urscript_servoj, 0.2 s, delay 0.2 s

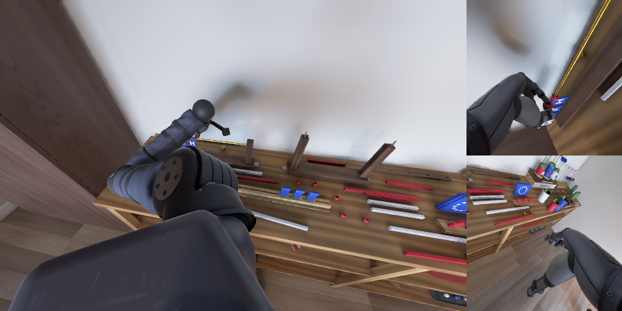R joints 72 48 -49 121 -121 102 -124, 511 -201 1177, 0 0 -100, 100 0 0, 96, tips 15 -12 123, 21 106 124, 4 106 125, -13 107 122, -28 104 102. L joints -50 36 72 126 26 -97 11, 121 666 1043, -48 26 -84, -60 -80 9, 9, tips 15 -30 124, 15 -61 125, 6 -45 63, -10 -43 56, -22 -42 51. Torso joints 775. Base. Head 70 46. Camera 77 76 1488, 24 65 -72, 94 -34 0
servoj([1.2591, 0.8387, -0.8502, 2.1123, -2.1174, 1.7881, -2.1562]) # right
rq_move(0) # right
set_thumb([0.015, -0.012, 0.123]) # right
set_index([0.021, 0.106, 0.124]) # right
set_middle([0.004, 0.106, 0.125]) # right
set_ring([-0.013, 0.107, 0.122]) # right
set_little([-0.028, 0.104, 0.102]) # right
servoj([-0.8790, 0.6229, 1.2606, 2.1982, 0.4463, -1.6868, 0.1936]) # left
rq_move(232) # left
set_thumb([0.015, -0.030, 0.124]) # left
set_index([0.015, -0.061, 0.125]) # left
set_middle([0.006, -0.045, 0.063]) # left
set_ring([-0.010, -0.043, 0.056]) # left
set_little([-0.022, -0.042, 0.051]) # left
set_torso([0.775])
set_base([0.000, 0.000, 0.0000])
set_head([1.2223, 0.8008])

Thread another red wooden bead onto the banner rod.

servoj([1.2589, 0.8390, -0.8504, 2.1138, -2.1181, 1.7884, -2.1554]) # right
servoj([-0.8290, 0.4763, 1.3784, 2.0227, 0.2677, -1.4677, -0.1262]) # left
rq_move(255) # left
set_thumb([0.016, -0.046, 0.119]) # left
set_index([0.018, -0.047, 0.120]) # left
set_ring([-0.010, -0.044, 0.055]) # left
set_little([-0.021, -0.041, 0.051]) # left
set_base([0.000, 0.000, -0.0003])
set_head([1.2197, 0.8002])
